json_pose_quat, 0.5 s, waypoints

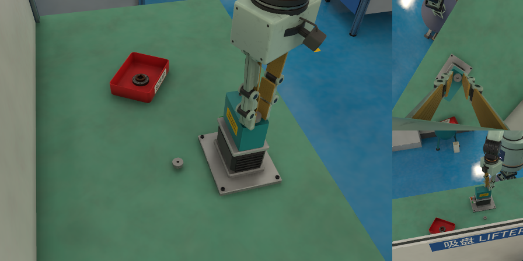R 515 422 200, 0 0 -100, -20 98 0, 32. Base. Camera 102 818 732, 58 -36 -73, -50 -87 3
{"arm": {"position": [0.515, 0.422, 0.200], "rotation": [0.001, -0.102, 0.995, 0.000], "gripper": 0.032}, "base": [0.000, 0.000, 0.000]}

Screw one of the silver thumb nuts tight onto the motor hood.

{"arm": {"rotation": [0.001, -0.485, 0.874, 0.001]}}
